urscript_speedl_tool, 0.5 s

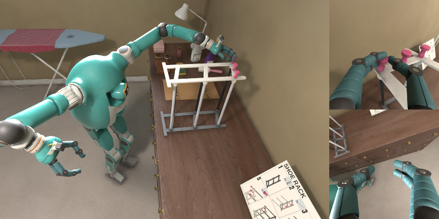R -284 660 355, 58 81 5, -11 14 -98, 42, tips 0 -30 146, 12 29 146, -12 29 146. L 435 628 1044, 84 23 -49, -51 5 -86, 9, tips 0 16 146, 12 -2 145, -12 -17 148. Base. Camera 1105, 3 72 69, 100 -4 0

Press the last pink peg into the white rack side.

speedl(in_tool([0.000, 0.000, 0.000, 0.00, 0.00, 0.00]), a=5) # right
rq_move(170) # right
set_thumb([0.000, 0.000, 0.000]) # right
set_index([0.000, 0.000, 0.000]) # right
set_middle([0.000, 0.000, 0.000]) # right
speedl(in_tool([-0.016, 0.000, 0.005, 0.00, 0.00, 0.00]), a=5) # left
rq_move(255) # left
set_thumb([0.000, 0.000, 0.000]) # left
set_index([0.000, 0.000, 0.000]) # left
set_middle([0.000, 0.000, 0.000]) # left
set_base([0.000, 0.000, 0.000])
